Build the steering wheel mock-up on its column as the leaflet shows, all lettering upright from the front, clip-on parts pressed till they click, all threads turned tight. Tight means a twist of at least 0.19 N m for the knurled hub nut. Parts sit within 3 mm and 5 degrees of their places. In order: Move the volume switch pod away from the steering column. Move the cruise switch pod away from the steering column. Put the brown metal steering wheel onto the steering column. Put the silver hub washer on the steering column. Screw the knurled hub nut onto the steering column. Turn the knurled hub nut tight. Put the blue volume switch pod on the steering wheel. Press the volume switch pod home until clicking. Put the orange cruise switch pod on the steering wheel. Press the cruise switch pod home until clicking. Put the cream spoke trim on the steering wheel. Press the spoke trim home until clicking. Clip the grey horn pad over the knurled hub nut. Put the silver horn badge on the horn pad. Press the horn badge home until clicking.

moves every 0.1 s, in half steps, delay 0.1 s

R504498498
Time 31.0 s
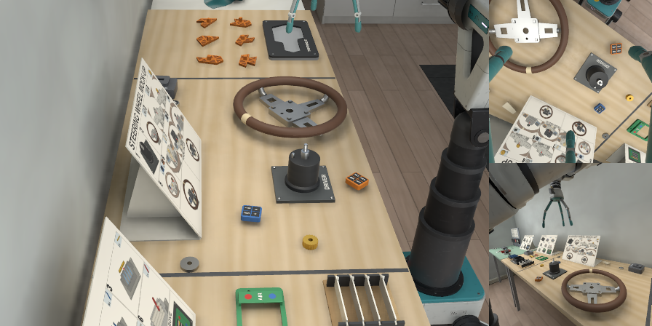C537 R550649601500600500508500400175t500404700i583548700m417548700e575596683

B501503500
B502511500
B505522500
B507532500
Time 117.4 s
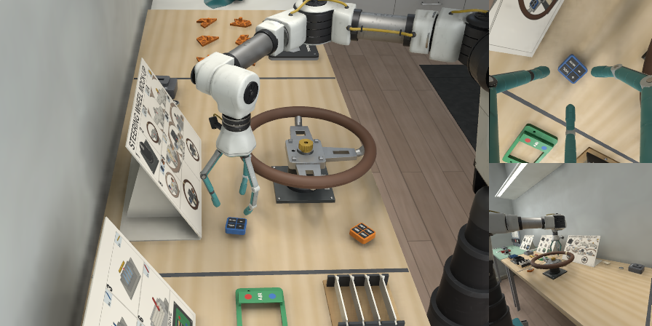C537 R500725513500600500599500514068t500459700i535520699m465520700e546645589

R503512499500500500500
hold
hold
hold
R504516498
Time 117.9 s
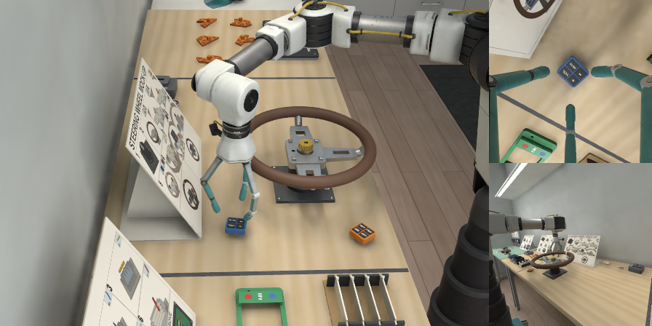C537 R500727513500600500599500514068t500459700i535520699m465520700e546646589

R508534498
R508552498
R508560498
R505558499
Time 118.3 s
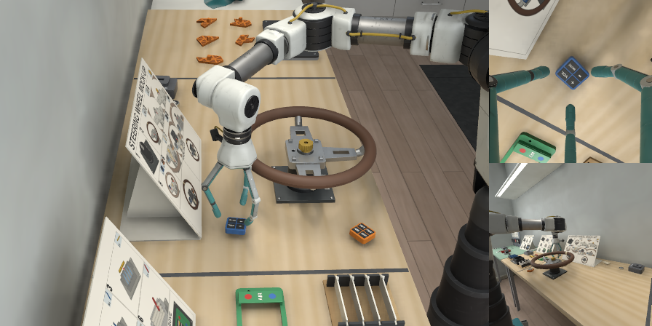C537 R500732513500600500599500514068t500459700i535520699m465520700e546649589

R505550499
R503530499
hold
hold
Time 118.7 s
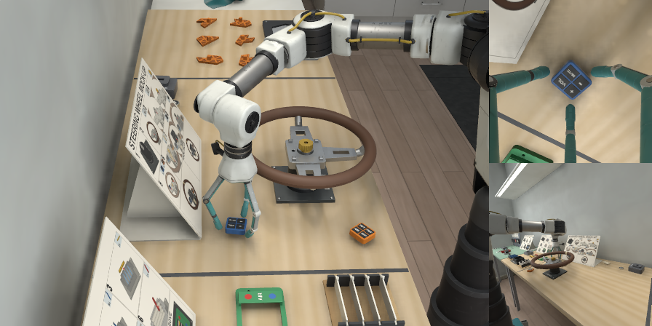C537 R501740513500600500599500514068t500459700i535520699m465520700e547653588

hold
hold
Rt500506500i496497501m505497500
Rt500512500i491494501m510494500
Rt500513500i490494500m511494500
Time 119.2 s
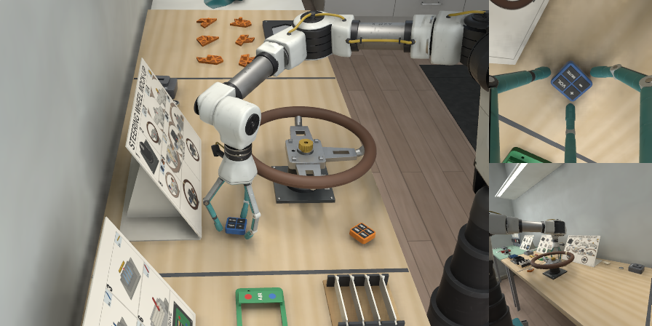C537 R501741513500600500599500514056t500466700i530517700m470517700e547653588

Rt500502499i497499499m502499499
Rt500506498i492496498m508496498
Rt500510497i486492496m514492496
Rt500513497i483490496m517490496
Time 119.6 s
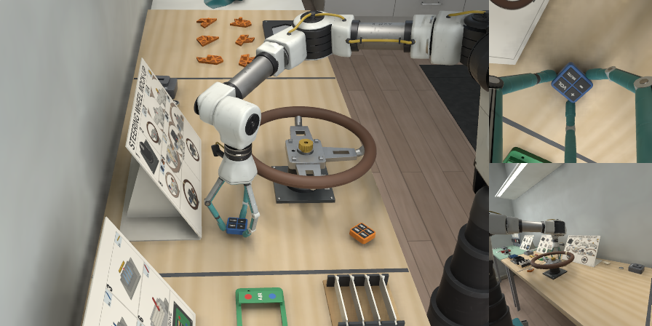C537 R501741513500600500599500514047t500471699i527515699m474515699e547653588

Ri483491495
hold
hold
R503476499
R503452499
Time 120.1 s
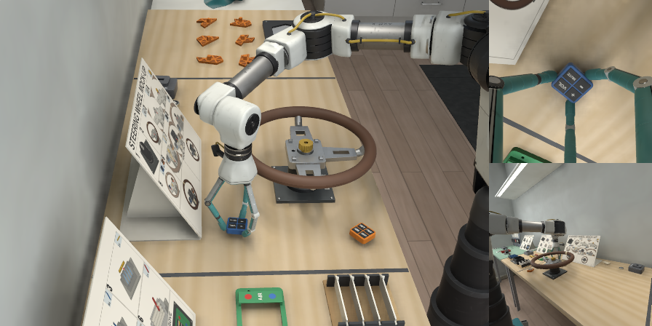C537 R501740513500600500599500514046t500472699i527515699m474515699e547652588

R504416498499502502500e498456508
R509394501500506500500
R518376506500514500500
R528370512500524500500m516492496
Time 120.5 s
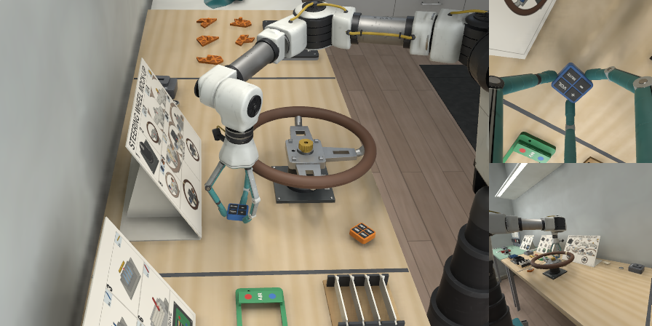C537 R502725514500600500599500511046t500472699i527515699m474515699e547644590

R544372523500540500500
R562378533501558498500
R577398542501574498500
R589418546501584498500
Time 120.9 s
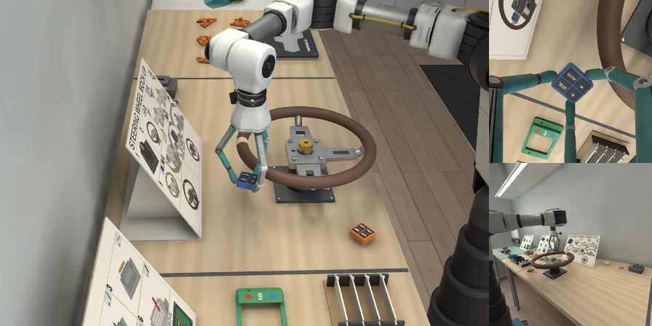C537 R510706518499600499599501483046t500472699i527515699m474515699e550635598

R594442549501588498500
R597458551501592498500
R596468550501592498500t500510498i483492496e547482571
R596476550501592498500m517493495e550482570
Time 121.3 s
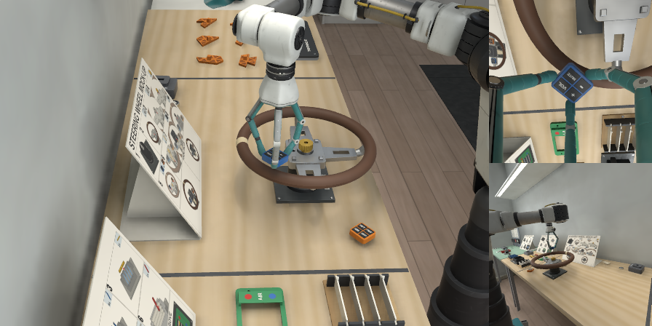C537 R525698527499600500578501437046t500472699i527515699m474515699e557631610

R596490550499592497500
R594512549499590497500
R576548539499574497500
R556578528502554497500
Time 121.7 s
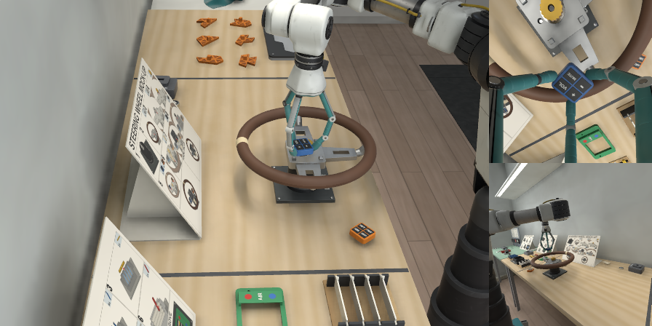C537 R539699535499600499539500408046t500472699i527515699m474515699e565631621

R531584514501530498500
R516572505501514498500
R507548500
R505526499
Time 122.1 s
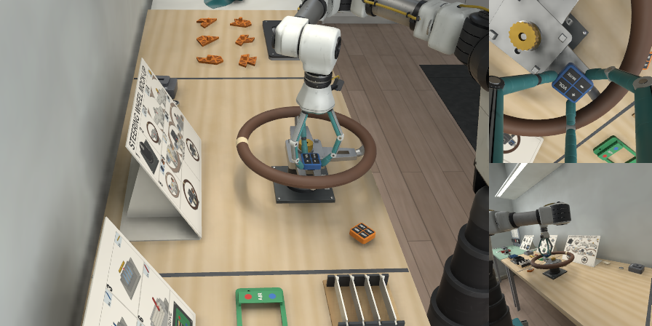C537 R543711538500600500526500404046t500472699i527515699m474515699e566637623

R504512498
hold
Ri482493495m516492495
hold
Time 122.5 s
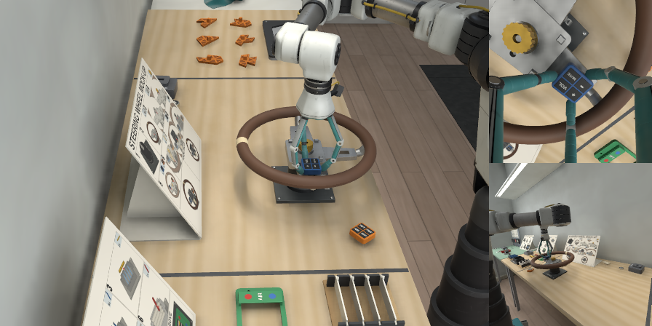C537 R543713538500600500526500404046t500472699i527515699m474515699e566637623

hold
R501502498
R501506498500502500500
R501510498
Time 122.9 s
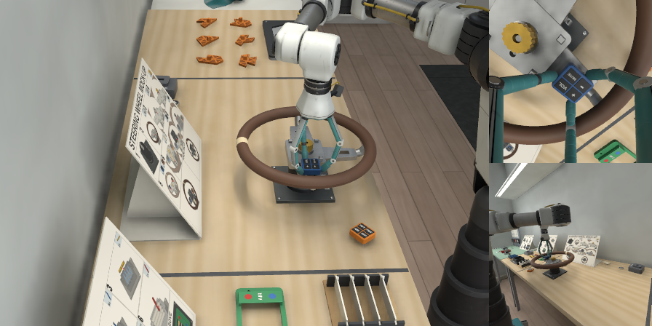C537 R543714538500600500526500404046t500472699i527516699m474515699e566638623

R503512499
R504514498
R504514498
hold
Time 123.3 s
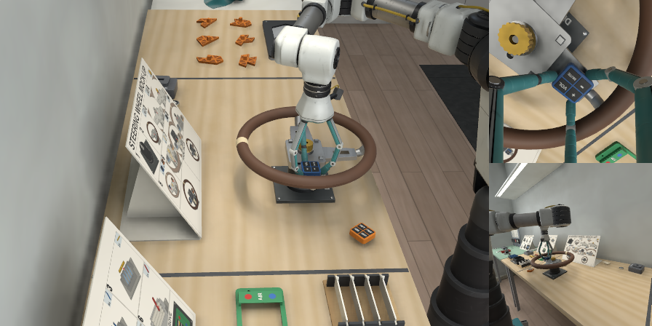C537 R543716538500600500526500403046t500472699i527516699m474515699e566639623

R501506498
hold
hold
Rt500507499i487495497m513494497
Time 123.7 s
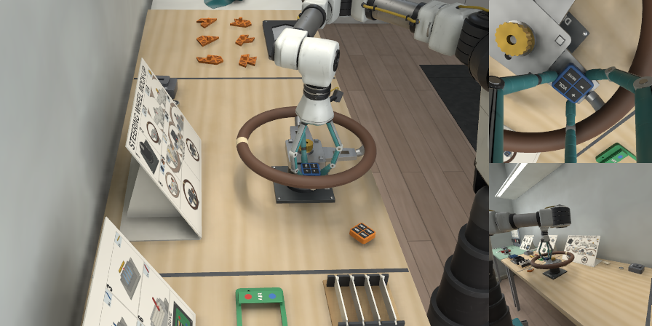C537 R543717538500600500526500403049t500471699i528516699m473516699e566639623

Rt500502499i495498499m504498499
Rt500499500i501500500m499500500
Rt500499500i501500500m499500500
Rt500498500i501501500m499501500
Rt500497500i501501500m498501500
Rt500494500i504503500m496503500
Rt500494500
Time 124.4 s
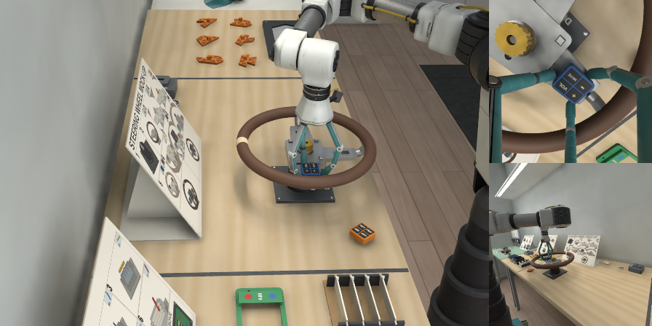C537 R543717538500600500526500403055t500467699i530518699m471517699e566639623

Ri502501500
Rt500496501
R503496499t500495501
R503488499
R503478499t500494501
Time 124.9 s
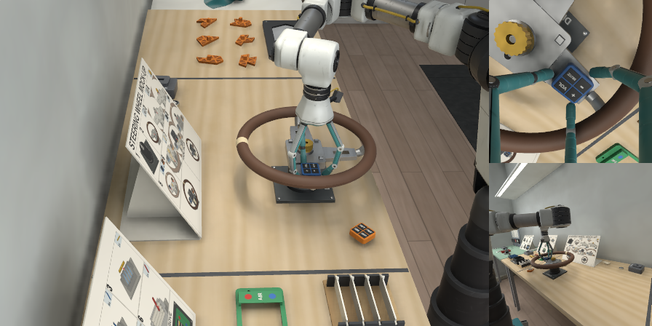C537 R543717537500600500526500403059t500465699i532519699m469519699e566639623

R505474499
R508474498t500497501m499500501
R508480498t500502500
hold
